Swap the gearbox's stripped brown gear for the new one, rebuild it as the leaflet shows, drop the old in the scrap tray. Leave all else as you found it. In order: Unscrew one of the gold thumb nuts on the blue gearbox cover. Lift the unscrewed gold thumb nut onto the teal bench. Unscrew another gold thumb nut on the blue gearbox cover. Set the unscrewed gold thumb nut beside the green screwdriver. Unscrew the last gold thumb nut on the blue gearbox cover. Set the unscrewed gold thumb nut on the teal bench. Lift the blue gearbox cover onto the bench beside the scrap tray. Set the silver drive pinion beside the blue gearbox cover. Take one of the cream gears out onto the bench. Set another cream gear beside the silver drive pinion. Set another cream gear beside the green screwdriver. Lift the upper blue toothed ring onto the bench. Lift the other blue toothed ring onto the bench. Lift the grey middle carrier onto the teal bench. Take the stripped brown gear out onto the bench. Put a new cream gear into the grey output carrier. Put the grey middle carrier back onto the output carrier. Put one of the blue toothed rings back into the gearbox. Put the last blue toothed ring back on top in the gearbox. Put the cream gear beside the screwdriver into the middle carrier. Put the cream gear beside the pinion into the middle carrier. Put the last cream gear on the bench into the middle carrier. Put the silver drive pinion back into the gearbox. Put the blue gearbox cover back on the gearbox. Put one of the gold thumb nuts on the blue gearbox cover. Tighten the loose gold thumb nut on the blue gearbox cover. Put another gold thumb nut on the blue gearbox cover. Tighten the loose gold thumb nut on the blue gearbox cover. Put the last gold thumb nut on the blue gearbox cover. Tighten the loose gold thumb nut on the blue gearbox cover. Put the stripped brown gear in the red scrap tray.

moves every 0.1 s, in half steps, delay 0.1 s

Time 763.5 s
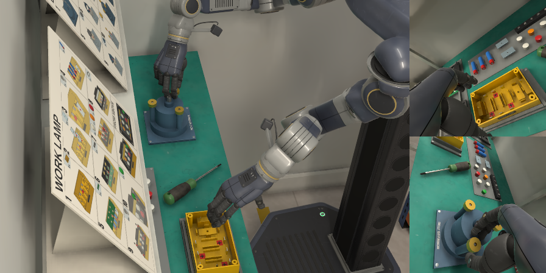C544 R488815620500600499467499406030t515525624i523569626m506570626r490540566l479539559e556782688 L526801501500600500596500527096t515512623i521394624m504394625r487393622l472396602e571795562

R504502498503410499500m500502500e423456492
R507502493500390500500
R507500490500394500500m501506501
R502498494500434500500m501502500
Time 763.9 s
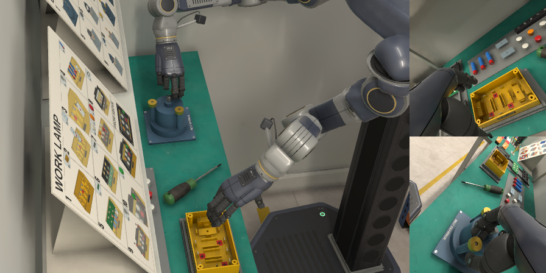C544 R488815620500600500530500405030t515525624i523570626m506570625r490540566l479539559e543775686 L526801501500600500596500527096t515512623i521394624m504394625r487393622l472396602e571794562

R501496498500476500500m501499500
Rm500498500
Rm500498500
hold
